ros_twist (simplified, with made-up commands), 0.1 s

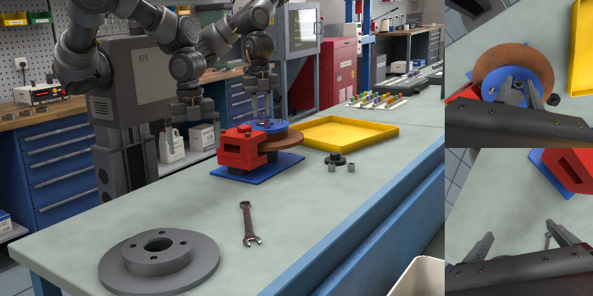R 419 -160 140, 0 -1 -100, 59 80 -1, 110. L 387 185 155, 0 0 -100, 62 78 0, 28. Base. Camera 1211 -940 459, -64 71 -29, 76 65 -7

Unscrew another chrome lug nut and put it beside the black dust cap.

right_twist: {linear: {x: 0.000, y: 0.000, z: 0.000}, angular: {x: 0.00, y: 0.00, z: 0.00}}
right_gripper: {position: 0.110}
left_twist: {linear: {x: 0.000, y: 0.000, z: 0.000}, angular: {x: 0.00, y: 0.00, z: -1.81}}
left_gripper: {position: 0.028}
cmd_vel: {linear: {x: 0.000, y: 0.000}, angular: {z: 0.00}}
